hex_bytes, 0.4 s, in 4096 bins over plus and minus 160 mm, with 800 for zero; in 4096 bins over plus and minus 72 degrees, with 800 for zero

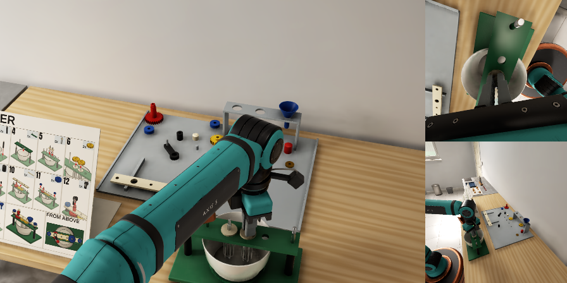R 74 810 732, -1 100 0, 26 0 -97, 7. Base. Camera 1801, 0 62 78, 100 0 0

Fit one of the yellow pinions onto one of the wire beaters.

7FF80279D800800800C85800800800
